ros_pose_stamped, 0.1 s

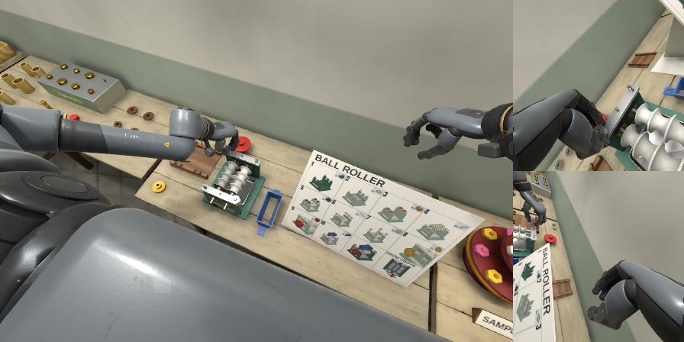R 520 -215 1148, 1 -1 -100, 78 62 0, 21, tips 17 28 123, 25 66 125, 6 65 125, -13 40 67. L 481 276 942, 1 1 -100, -91 42 -1, 17, tips 18 -28 123, 25 -60 125, 6 -62 124, -14 -43 56. Base. Head 22 60. Camera 111 24 1546, 46 18 -87, 37 -93 0
right_pose: {position: {x: 0.5204, y: -0.2155, z: 1.1483}, orientation: {x: 0.433, y: 0.901, z: -0.004, w: 0.005}}
right_gripper: {position: 0.0212}
right_thumb: {thumb_x: 0.0171, thumb_y: 0.0281, thumb_z: 0.1232}
right_index: {index_x: 0.0253, index_y: 0.0663, index_z: 0.1248}
right_middle: {middle_x: 0.0056, middle_y: 0.0654, middle_z: 0.1247}
right_ring: {ring_x: -0.0131, ring_y: 0.0403, ring_z: 0.0667}
left_pose: {position: {x: 0.4811, y: 0.2756, z: 0.9422}, orientation: {x: -0.539, y: 0.842, z: 0.000, w: 0.006}}
left_gripper: {position: 0.0168}
left_thumb: {thumb_x: 0.0184, thumb_y: -0.0277, thumb_z: 0.1232}
left_index: {index_x: 0.0247, index_y: -0.0598, index_z: 0.1246}
left_middle: {middle_x: 0.0056, middle_y: -0.0622, middle_z: 0.1242}
left_ring: {ring_x: -0.0136, ring_y: -0.0428, ring_z: 0.0562}
base: {forward: 0.0000, left: 0.0000, turn_left: 0.000}
head: {pan: 0.379, tilt: 1.051}

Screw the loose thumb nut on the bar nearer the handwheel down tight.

right_pose: {position: {x: 0.5212, y: -0.2152, z: 1.1480}, orientation: {x: 0.433, y: 0.901, z: -0.004, w: 0.004}}
right_gripper: {position: 0.0214}
right_thumb: {thumb_x: 0.0172, thumb_y: 0.0281, thumb_z: 0.1232}
right_index: {index_x: 0.0251, index_y: 0.0664, index_z: 0.1248}
right_middle: {middle_x: 0.0056, middle_y: 0.0655, middle_z: 0.1247}
right_ring: {ring_x: -0.0132, ring_y: 0.0404, ring_z: 0.0663}
left_pose: {position: {x: 0.4820, y: 0.2766, z: 0.9421}, orientation: {x: -0.523, y: 0.852, z: 0.004, w: 0.006}}
left_gripper: {position: 0.0018}
left_thumb: {thumb_x: 0.0185, thumb_y: -0.0698, thumb_z: 0.1023}
left_index: {index_x: 0.0227, index_y: -0.0382, index_z: 0.1153}
left_middle: {middle_x: 0.0056, middle_y: -0.0408, middle_z: 0.1131}
left_ring: {ring_x: -0.0134, ring_y: -0.0424, ring_z: 0.0566}
base: {forward: -0.0001, left: 0.0000, turn_left: 0.000}
